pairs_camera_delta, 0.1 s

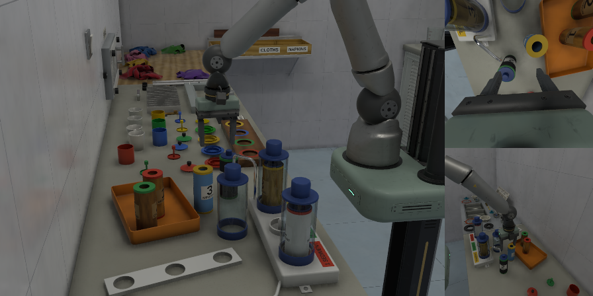R -14 -20 1334, 0 93 37, -98 8 -20, 74. Base. Camera 660, 0 -93 -37

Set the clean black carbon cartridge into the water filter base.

position x=+28 y=-3 z=+27 rotation rx=+0.1 ry=+0.0 rz=-0.3
